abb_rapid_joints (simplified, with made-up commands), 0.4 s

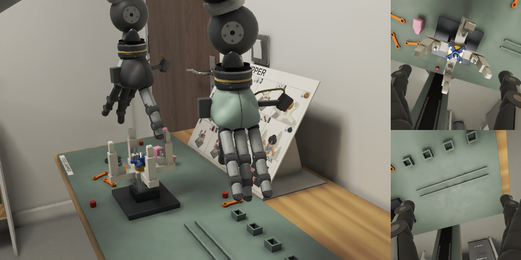R joints 123 47 -127 110 -71 16 -107, 503 -286 181, 0 0 -100, -25 -97 0, 126, tips 0 -73 146, 23 99 133, 0 74 147, -23 102 129. L joints 117 11 -108 112 -69 19 -64, 430 -1 198, 0 1 -100, 26 -96 -1, 126, tips 0 75 145, 23 -103 129, 0 -74 147, -23 -103 129. Torso joints 780. Base. Camera 172 -856 479, 40 86 -32, 90 -43 -4
T_ROB_R: MoveAbsJ [122.9,46.8,-127.1,110.3,-71.4,16.2,-106.5], v10, fine, tool0;
T_ROB_R: g_MoveTo 126.1;
T_ROB_R: Set_thumb [0.0,-73.2,145.9];
T_ROB_R: Set_index [23.0,98.8,132.6];
T_ROB_R: Set_middle [0.0,73.9,147.0];
T_ROB_R: Set_ring [-23.0,102.5,129.2];
T_ROB_L: MoveAbsJ [116.7,10.9,-107.9,112.0,-69.0,19.4,-64.1], v10, fine, tool0;
T_ROB_L: g_MoveTo 126.1;
T_ROB_L: Set_thumb [0.0,75.1,144.8];
T_ROB_L: Set_index [23.0,-102.8,129.0];
T_ROB_L: Set_middle [0.0,-73.9,146.7];
T_ROB_L: Set_ring [-23.0,-103.0,128.9];
Set_torso [780.0];
Set_base [0.0,0.0,0.0];

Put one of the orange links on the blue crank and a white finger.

T_ROB_R: MoveAbsJ [123.1,47.0,-126.9,110.9,-71.4,15.7,-105.6], v10, fine, tool0;
T_ROB_R: g_MoveTo 112.3;
T_ROB_R: Set_thumb [0.0,-64.1,145.3];
T_ROB_R: Set_index [23.0,102.8,128.6];
T_ROB_R: Set_middle [0.0,62.0,146.7];
T_ROB_R: Set_ring [-23.0,102.5,129.1];
T_ROB_L: MoveAbsJ [116.5,18.5,-108.7,116.8,-70.4,17.4,-57.7], v150, fine, tool0;
T_ROB_L: g_MoveTo 110.9;
T_ROB_L: Set_thumb [0.0,62.7,145.0];
T_ROB_L: Set_index [23.0,-102.8,129.2];
T_ROB_L: Set_middle [0.0,-62.4,146.9];
T_ROB_L: Set_ring [-23.0,-102.1,129.3];
Set_base [0.0,0.1,0.0];
